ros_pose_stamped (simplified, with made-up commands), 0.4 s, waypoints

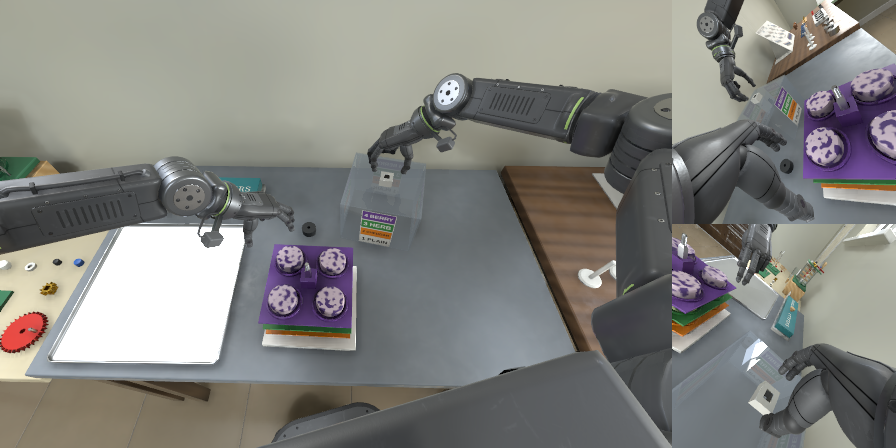R 589 -260 189, 0 0 -100, 46 89 0, 53, tips 13 7 105, 20 72 106, 6 72 105, -8 34 55, -18 33 50. L 484 29 170, 0 -1 -100, -27 96 -1, 74, tips 13 4 105, 20 -83 106, 5 -82 106, -8 -34 55, -18 -33 50. Base. Camera 126 -19 655, 58 -14 -80, -24 -97 0
right_pose: {position: {x: 0.5889, y: -0.2599, z: 0.1887}, orientation: {x: -0.237, y: -0.972, z: 0.000, w: 0.000}}
right_gripper: {position: 0.0527}
right_thumb: {thumb_x: 0.0130, thumb_y: 0.0065, thumb_z: 0.1046}
right_index: {index_x: 0.0203, index_y: 0.0716, index_z: 0.1056}
right_middle: {middle_x: 0.0056, middle_y: 0.0722, middle_z: 0.1052}
right_ring: {ring_x: -0.0083, ring_y: 0.0341, ring_z: 0.0554}
right_little: {little_x: -0.0181, little_y: 0.0329, little_z: 0.0501}
left_pose: {position: {x: 0.4837, y: 0.0287, z: 0.1696}, orientation: {x: 0.139, y: -0.990, z: 0.004, w: 0.002}}
left_gripper: {position: 0.0743}
left_thumb: {thumb_x: 0.0126, thumb_y: 0.0044, thumb_z: 0.1045}
left_index: {index_x: 0.0198, index_y: -0.0826, index_z: 0.1058}
left_middle: {middle_x: 0.0052, middle_y: -0.0824, middle_z: 0.1055}
left_ring: {ring_x: -0.0081, ring_y: -0.0335, ring_z: 0.0551}
left_little: {little_x: -0.0176, little_y: -0.0326, little_z: 0.0500}
base: {forward: 0.0000, left: 0.0000, turn_left: 0.000}

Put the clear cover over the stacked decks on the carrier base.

right_pose: {position: {x: 0.5891, y: -0.2596, z: 0.1888}, orientation: {x: -0.237, y: -0.972, z: 0.000, w: 0.000}}
right_gripper: {position: 0.0532}
right_thumb: {thumb_x: 0.0132, thumb_y: 0.0063, thumb_z: 0.1044}
right_index: {index_x: 0.0203, index_y: 0.0718, index_z: 0.1056}
right_middle: {middle_x: 0.0055, middle_y: 0.0718, middle_z: 0.1053}
right_ring: {ring_x: -0.0083, ring_y: 0.0342, ring_z: 0.0553}
right_little: {little_x: -0.0179, little_y: 0.0329, little_z: 0.0503}
left_pose: {position: {x: 0.5844, y: 0.0873, z: 0.1389}, orientation: {x: 0.278, y: -0.960, z: 0.005, w: -0.002}}
left_gripper: {position: 0.0741}
left_thumb: {thumb_x: 0.0127, thumb_y: 0.0043, thumb_z: 0.1046}
left_index: {index_x: 0.0198, index_y: -0.0825, index_z: 0.1058}
left_middle: {middle_x: 0.0052, middle_y: -0.0826, middle_z: 0.1055}
left_ring: {ring_x: -0.0081, ring_y: -0.0341, ring_z: 0.0546}
left_little: {little_x: -0.0173, little_y: -0.0326, little_z: 0.0501}
